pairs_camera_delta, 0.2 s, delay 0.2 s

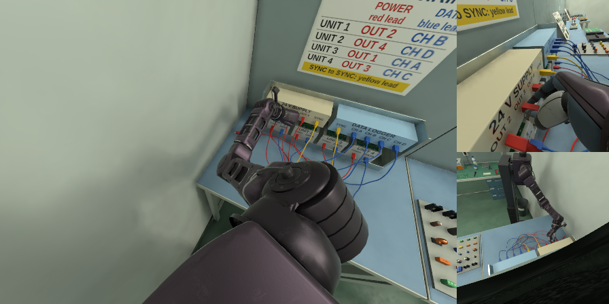R 285 -167 718, 33 -17 93, 89 37 -26, 0, tips 11 33 103, 14 53 106, 5 38 54, -8 36 48, -18 35 43. Base. Head -45 55. Camera 1526, 0 -57 -82

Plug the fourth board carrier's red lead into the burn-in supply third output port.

position x=+0 y=-1 z=+1 rotation rx=+0.1 ry=+0.0 rz=-0.1 grip=+18 thumb thumb_x=+2 thumb_y=-14 thumb_z=+2 index index_x=-2 index_y=+7 index_z=-1 middle middle_x=+0 middle_y=-1 middle_z=+7 ring ring_x=+0 ring_y=-2 ring_z=+7 little little_x=+0 little_y=-1 little_z=+4 | head pan=+0.1 tilt=+0.0
